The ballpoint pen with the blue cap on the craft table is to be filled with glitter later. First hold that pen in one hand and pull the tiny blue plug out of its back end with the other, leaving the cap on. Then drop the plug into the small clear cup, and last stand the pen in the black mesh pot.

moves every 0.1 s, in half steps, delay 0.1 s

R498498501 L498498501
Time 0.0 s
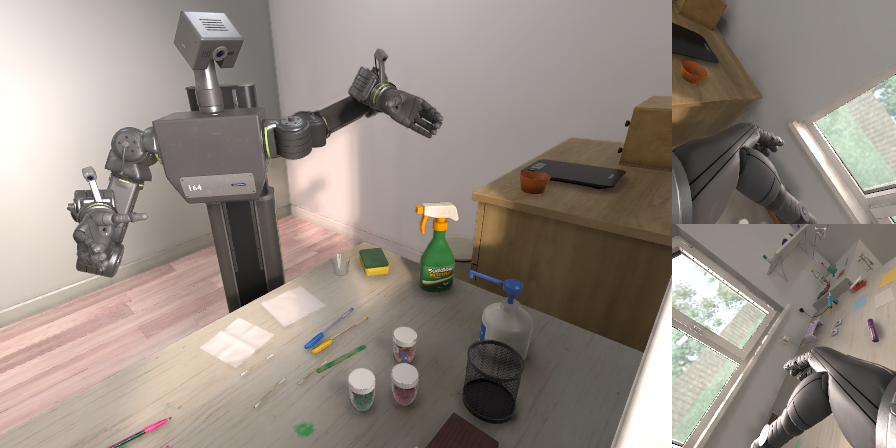C524 R408561385595495468469517406081t513490603i518589604m503590605r489590602l476588586e338613460 L537526430490509401406466507081t513510603i518411604m503411605r489410602l476412586e527531547

Rm500499500
Ri498500500m500484499r500491501l500498501
Ri496500500m500463488r500464495l502480506
Ri496500500m501453468r502447473l505455497
Ri497500500m502465463r502457456l506449473
Rr502480463l503468461
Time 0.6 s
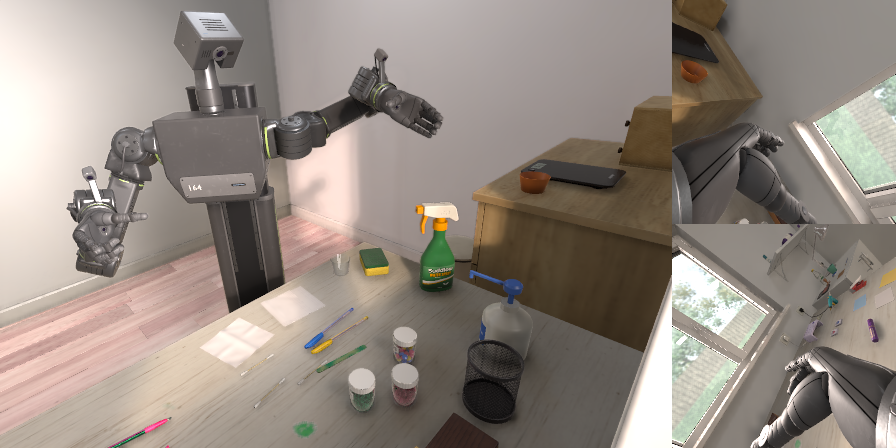C524 R408561385595495468469517406062t513490603i514589604m504540577r491536577l481542582e338613460 L537526430490509401406466507081t513510603i518411604m503411605r489410602l476412586e528531547

Rm501496489l502490471
Rm500499495l500500486
Rm500500496r500501496
Rr500500498l501500498 Lm500501500
Rr500500498l500500499 Li498500500m500516499r500509501l500502501
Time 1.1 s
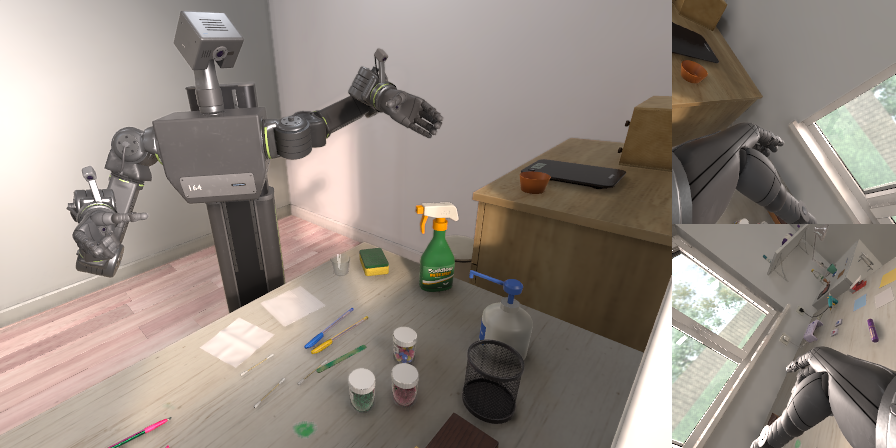C524 R408561385595495468469517406061t513489603i513589604m505536564r491533557l482532551e338613460 L537526430490509401406466507081t513510603i518411604m503411605r489410602l476412586e528531547

Rr500500499 Li497500500m500537488r500536496l502520506
Li496500500m501547468r502554473l505545497
Li497500500m502535463r502544457l506551473
Lm501515473r502520462l503532461
Ll502510471
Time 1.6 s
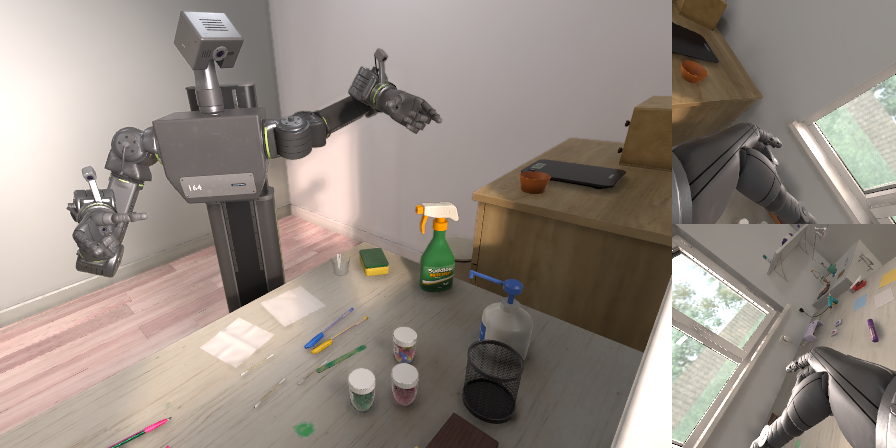C524 R408561385595495468469517406061t513489603i513589604m505536563r491533556l482532550e338613460 L537526430490509401406466507062t513510603i513411604m505462572r491467569l482465573e528531547

Lm500501495
Lm500500496r500499496l501500495
L496494491500504494500t500494501i500505501e511508488
L495486470500512485500t500491500i499510498e529520468
L494480445498522477500t500489495i500512494e543524447
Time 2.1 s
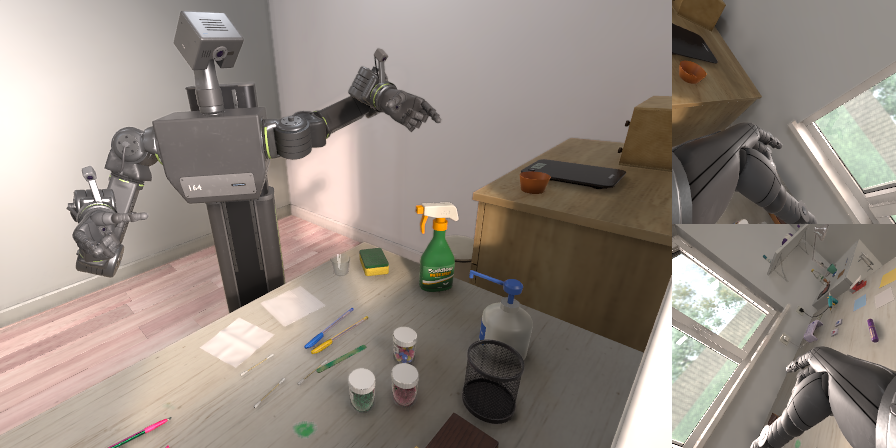C524 R408561385595495468469517406061t513489603i513589604m505536563r491533556l482532550e338613460 L536525429488510401406468509053t513505604i513417605m505463562r492466556l482468551e529532545

R499500502 L492478426498528468500t500487488i500513487e548522434
L489480416497532464500t500489488i500511489e545514429
L485484414498532460500t500489491i500510493
L481490414496532460500t501489496i501510498
L477496415496532458500t501491499i501511500
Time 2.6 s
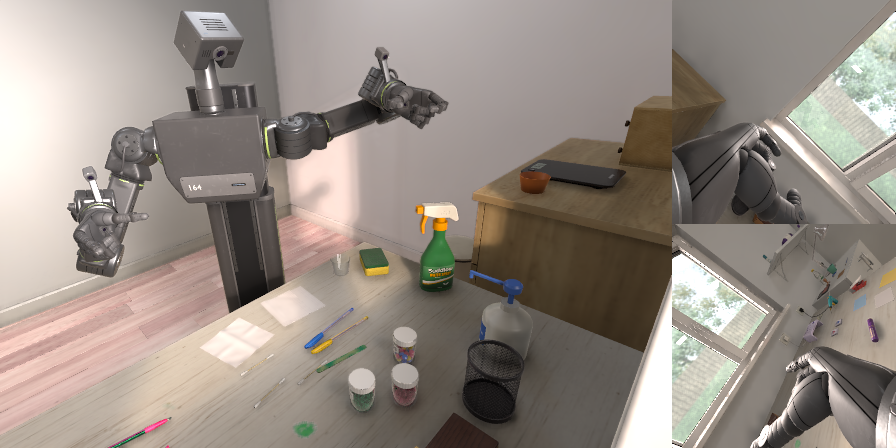C524 R408561385595495468469517406061t513489603i513589604m505536563r491533556l482532550e338613460 L534522414472513405404489527027t513488591i513435592m505463562r492466556l482468551e537534534

L474504417495530457500t501489499
L472510418494530459500t501492500i501505500
L467518421494530459500i501504500
L461522426494530459500t500502500i500503499
L456526429493530457500t500503499i501506498m500500499r500500499l500499499
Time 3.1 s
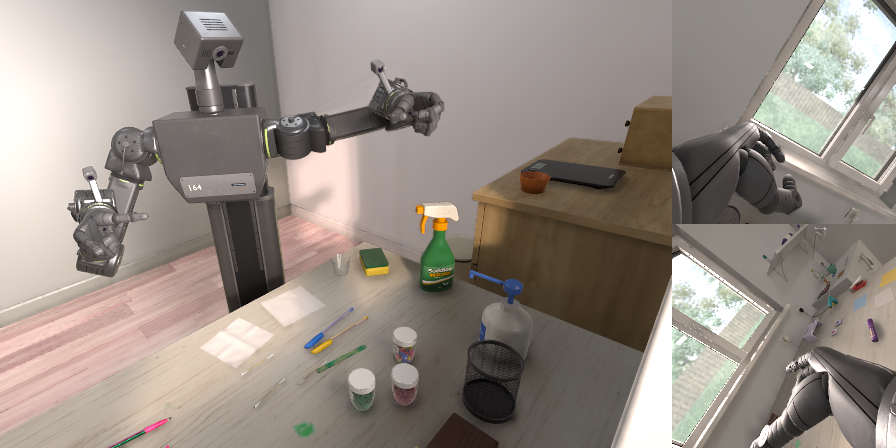C524 R408561385595495468469517406061t513489603i513589604m505536563r491533556l482532550e338613461 L527525395455521413415520549009t515476591i515446592m505463562r492466556l482468551e543539516

L454530432493530457500t500500499i500501500m500500501r501500500
L450536437492530459500t500499499i500502499m500500501r500500499
L447540441492530459500t500494498i500504498m500500499r500500498l500500499
L444542446492530459500t500499500i500499500m501500500r499500500l500501500
L439544449492530459500t500497500i500502500m500500499
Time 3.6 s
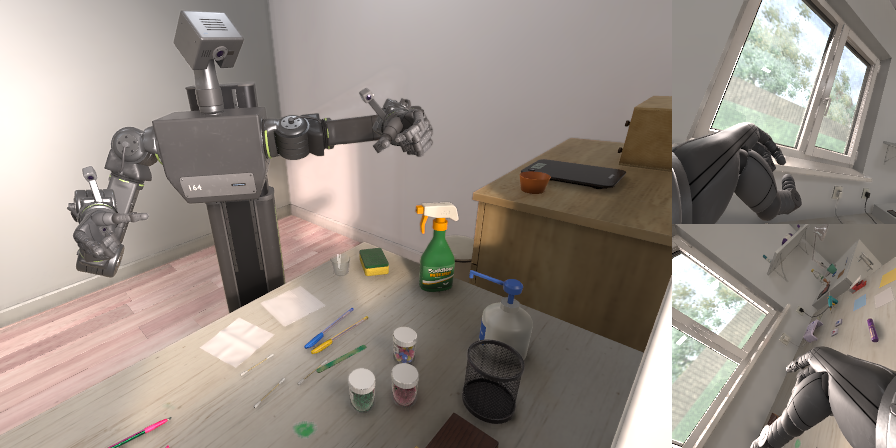C524 R408562385595495468469517406061t513489603i513589604m505536563r491533556l482532550e338613461 L518532384446531421434543562006t514475589i515450590m505463561r492466554l482467549e545544504

L435546454490530458500t500501502i499497502m500500501l500500501
L434548460490530460500r500500501
L431550463490530460500t500501501
L429552469490532460500
L432550476491530463500
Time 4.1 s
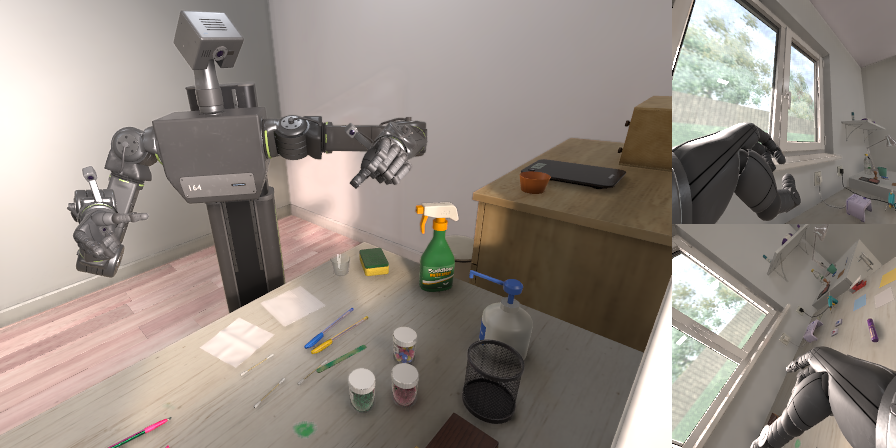C524 R408561385595495468469517406061t513489603i513589604m505536563r491533556l482532550e338613461 L504543374440543432467563570008t514475591i515447592m505464562r491467556l482467550e544552490

L437544481490528468500
L444540485491524471500
L445540490491526471500
L440548493492528467500
L435554497491532465500
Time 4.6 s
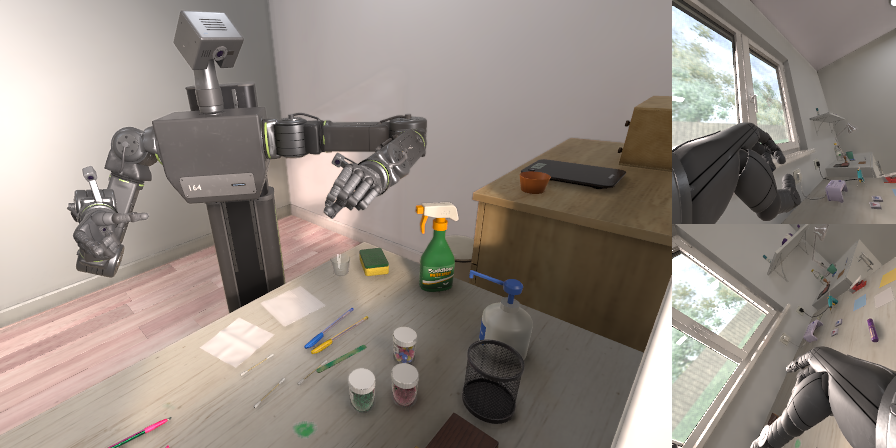C524 R408561385595495468469517406061t513489603i513589604m505536563r491533556l482532550e338613461 L492552371438551440495573568008t514475591i515447592m505464562r491467556l482467550e543546482

L432560501491534463500e483460452
L431562505491536463500e481466447
L434562508491536465500
L435562510491538465500
L438560515490538466500
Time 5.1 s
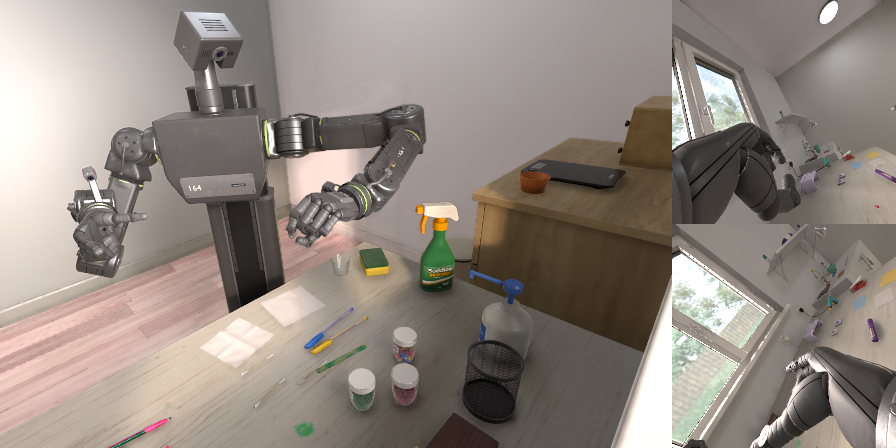C524 R408562385595495468469517406061t513489603i513589604m505536563r491533556l482532550e338613460 L480564372439562450526575561008t514475591i515447592m505464562r491467556l482467550e540541475

L442560518490538466500
L444560523490540466500
L450562526490540466500
L455562530492540467500e481498462
L461560531492540469500e482506464
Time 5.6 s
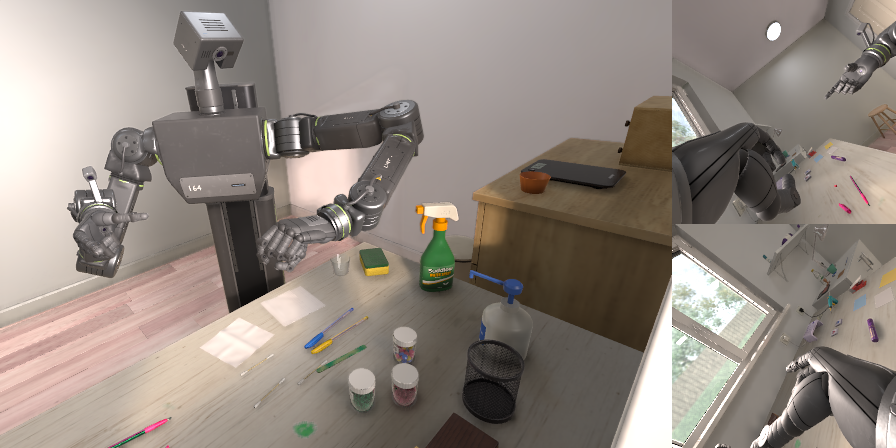C524 R408561385595495468469517406061t513489603i513589604m505536563r491533556l482532550e338613460 L469577376443572461557569544008t514475591i515447592m505464562r491467556l482467550e536538466

L464560534493540469500e482504466
L470560536493542469500e481504468
L475560539493542469500e483506471
L483560541493542469500e484508473
L489558543495542470500e486508476
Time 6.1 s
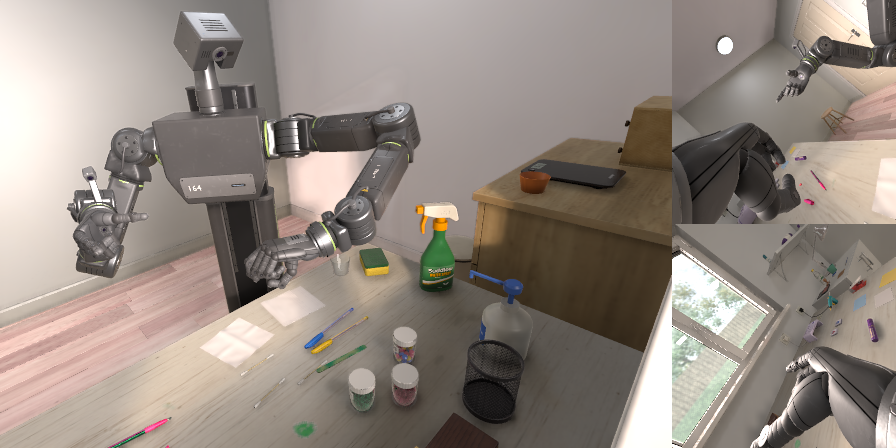C524 R408562385595495468469517406061t513489603i513589604m505536563r491533556l482532550e338613460 L463591384451583473582554518008t514475591i515447592m505464562r491467556l482467550e532539459

L495556544496542468500e486508476
L501556546498542468500e487510478
L509554546500544469500e488506482
L517552548502544469500e490514483
L523550547502542469500
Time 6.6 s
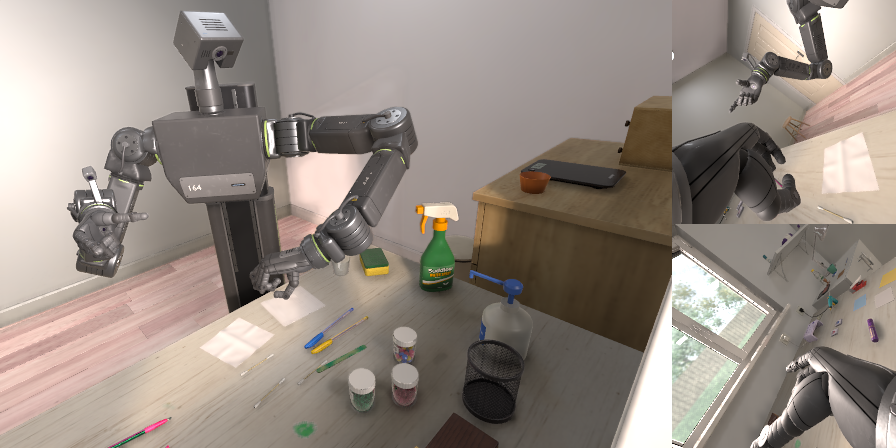C524 R408561385595495468469517406061t513489603i513589604m505536563r491533556l482532550e338613461 L463602392462591483592538493008t514475591i515447592m505464562r491467556l482467550e531541456

L529548547502542469500
L537544549504542470500e492506490
L545540549506542470500e494510490
L553536549508542469500e494502492
L560532549510542470500
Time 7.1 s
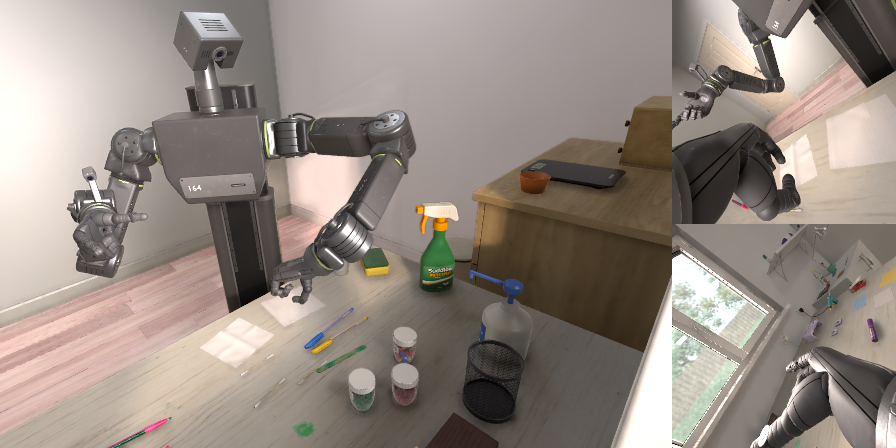C524 R408561385595495468469517406061t513489603i513589604m505536563r491533556l482532550e338613461 L472613403480598495591517463008t514475591i515447592m505464562r491467556l482467550e529542454

L566526548512540468500
L572520548512540468500
L575514544514536469500
L572508539513532472500
L556502529512524478500
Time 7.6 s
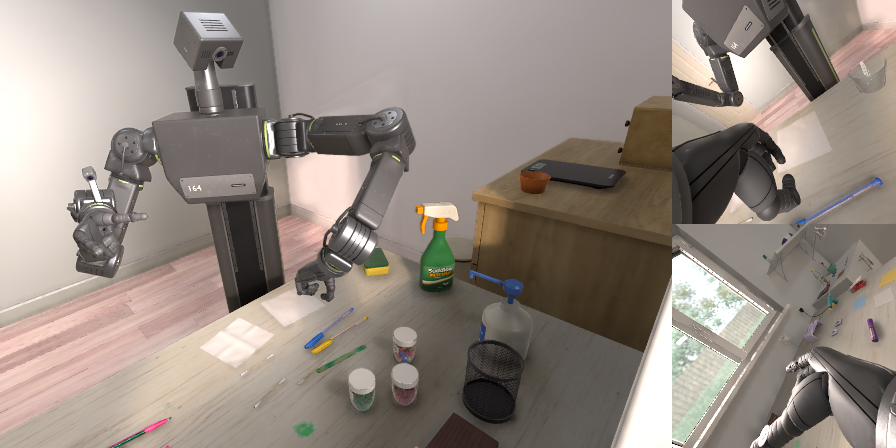C524 R408561385595495468469517406061t513489603i513589604m505536563r491533556l482532550e338613460 L488617412501600506580503441008t514475591i515447592m505464562r491467556l482467550e528540454

L532500519
hold
hold
hold
hold
hold
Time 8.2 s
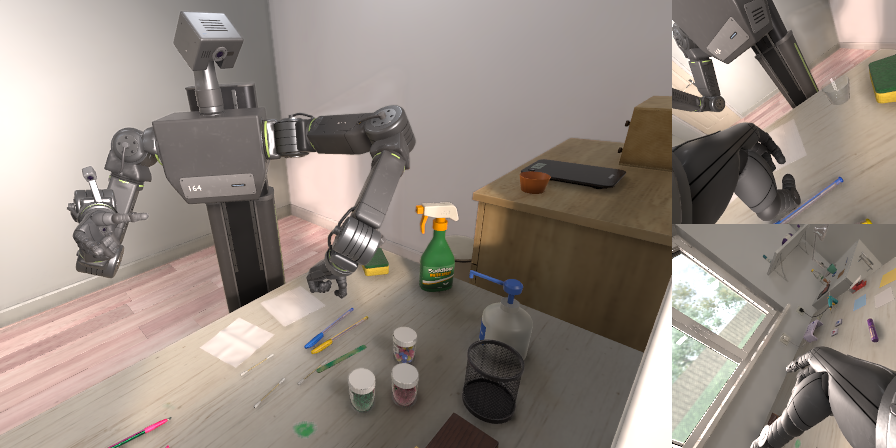C524 R408561385595495468469517406061t513489603i513589604m505536563r491533556l482532550e338613460 L492617414507599509577500436008t514475591i515447592m505464562r491467556l482467550e528540454

hold
L498498501
L497498503
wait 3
L508512502
L518528503
L530552504
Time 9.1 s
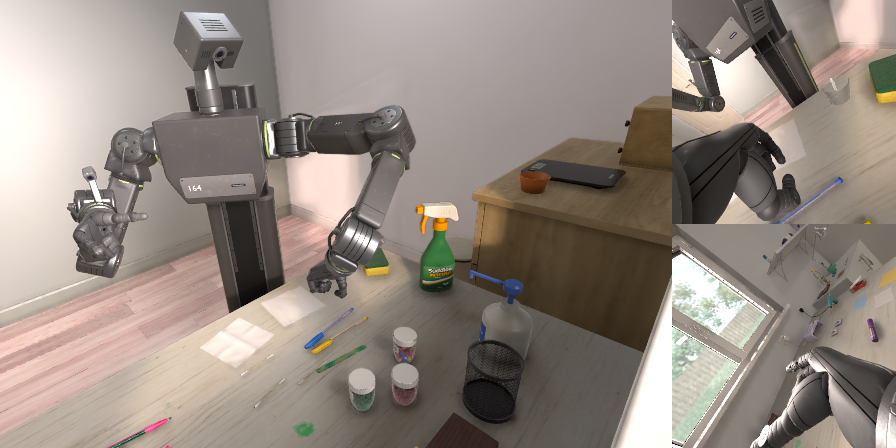C524 R408561385595495468469517406061t513489603i513589604m505536563r491533556l482532550e338613460 L493619414507599509577500436008t514475591i515447592m505464562r491467556l482467550e528540454

L534568503
L528572503
L516564502
L506548502
L499534502
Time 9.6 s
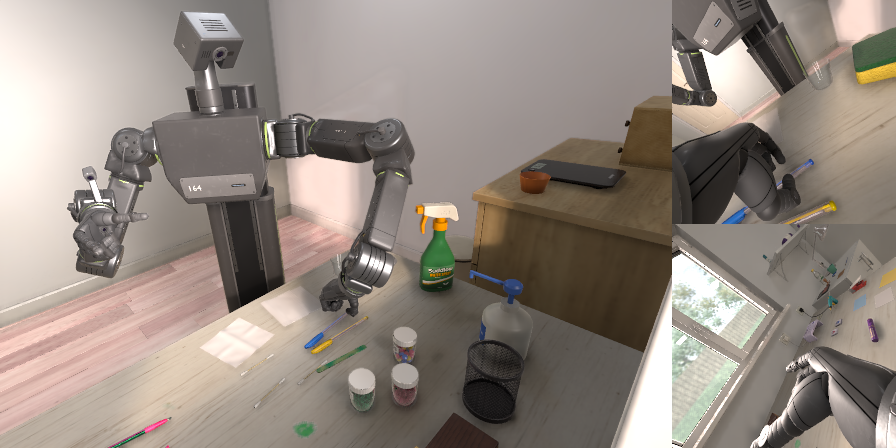C524 R408562385595495468469517406061t513489603i513589604m505536563r491533556l482532550e338613460 L498631414506599509577501436008t514475591i515447592m505464562r491467556l482467550e528546452

hold
L499508502
hold
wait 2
R500500500t500505501i500495501 Lt500495500i501505500
R502500499t500509500i500490499
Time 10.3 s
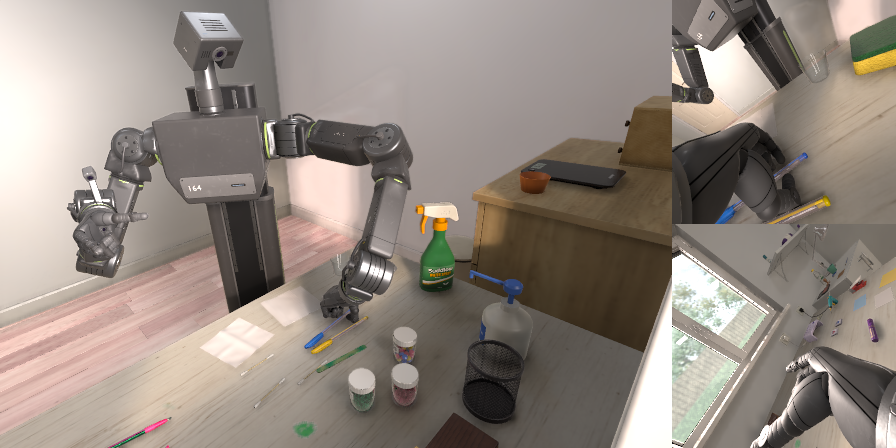C524 R408561385595495468469517406060t513490603i513589604m505536563r491533556l482532550e338613460 L498634414507599509577500436007t514475590i515447592m505464562r491467556l482467550e527549451

R503502497499498502500t500511495i500487493 Li501505500
R505502495t500513489i500487487 Lt500497500i500505500
R505504495499496504500t500512488i500490489 Li500505500
R507504496499496504500t500512491i500490494 Lt500503500i500501500
R508506494498496506500t501511495i501490498 Lt501498497i501504497m500500499r500500499l500500499
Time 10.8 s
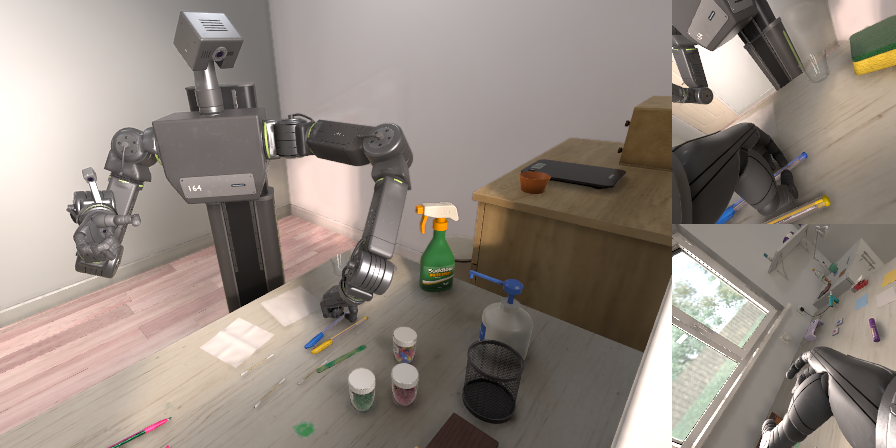C524 R409562384595496469470517406033t513507595i513569593m505536563r491533556l482532550e338613460 L498634414507599509577500436000t514470591i515453592m505464562r491467556l482467550e527549451

R510506492498496506500t501509498i501490499 L499498502t501492495i502508494m500500497r500500497l501500498
R511508490500496506500t501510500i501495500 L499490502t501487493i502511493
R512508493500496506500t501508500i501495500 L498480501499502498500t501489495m500500497l501500498e498482499
R512510493500494508500i501495500 L497474503493508496500t501489495i501511494m500500497r500500498l501500498
R512512493498494508500t500497499i500497499 L497472503487514493500t502489495r500500498
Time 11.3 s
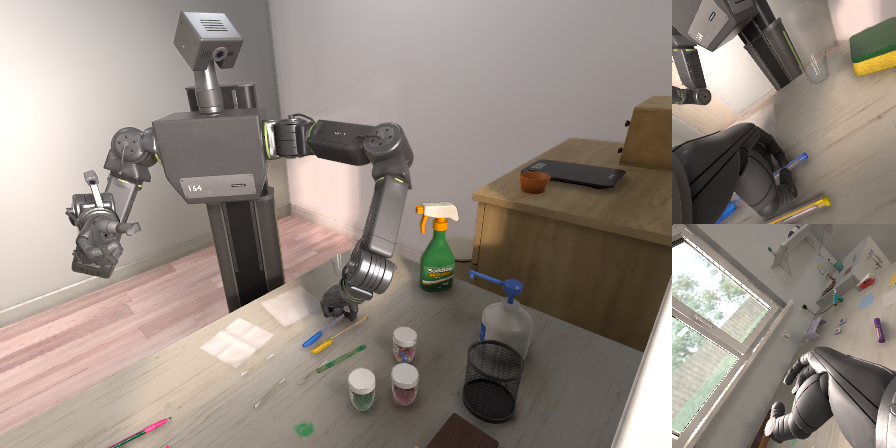C524 R412564382596500472472515405011t514523591i515557592m505536563r491533556l482532550e337611457 L498633414507599508576500435000t514469589i517455591m505464558r491467553l482467548e527547451

R512512493498494508500t500499499i501493498m500500498r500501498l501501498 L497472505482522489500m500500497r500500498l500500498
R514514493498494508500t499500500i500499500m500500499r500500499l501500500 L496474507477530486500r500500498l500500498
R514514495500494508500t500503501 L494476509473536485500
R513516497500494508500t500503499i500498499l500500501 L493478511471538484500i501512492m500500498r500499498l500500498e516482525
R513516499500494508500t501502500i500501501m500500501 L493478511471540486500
